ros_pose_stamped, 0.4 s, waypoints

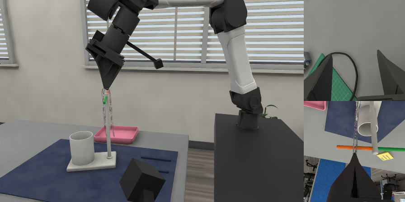R 460 -75 1016, 50 21 -84, -37 93 1, 0. L 296 324 885, 74 -14 -65, -54 -69 -47, 75. Camera 188 390 1106, 29 -93 -24, -95 -30 1
right_pose: {position: {x: 0.4604, y: -0.0748, z: 1.0162}, orientation: {x: -0.182, y: 0.942, z: 0.056, w: 0.275}}
right_gripper: {position: 0.0000}
left_pose: {position: {x: 0.2961, y: 0.3235, z: 0.8850}, orientation: {x: -0.827, y: 0.378, z: -0.404, w: 0.100}}
left_gripper: {position: 0.0750}

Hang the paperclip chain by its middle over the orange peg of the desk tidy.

right_pose: {position: {x: 0.4609, y: -0.0745, z: 1.0134}, orientation: {x: -0.182, y: 0.942, z: 0.057, w: 0.276}}
right_gripper: {position: 0.0200}
